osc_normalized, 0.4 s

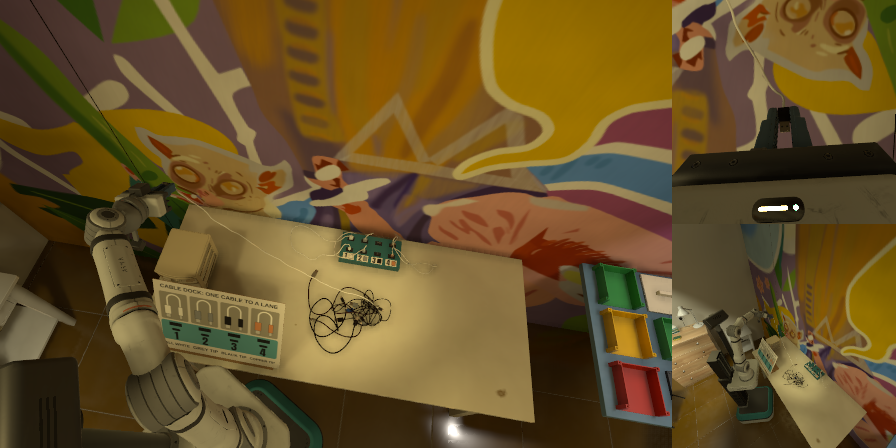R 386 492 1323, 79 33 -52, -49 85 -21, 14. Base. Camera 173 -166 2194, 41 26 -87, 62 -78 6

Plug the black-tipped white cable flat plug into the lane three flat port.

[-0.098, 0.263, -0.059, 0.271, -0.417, 0.041, 1.00, 0.000, 0.000, 0.000]
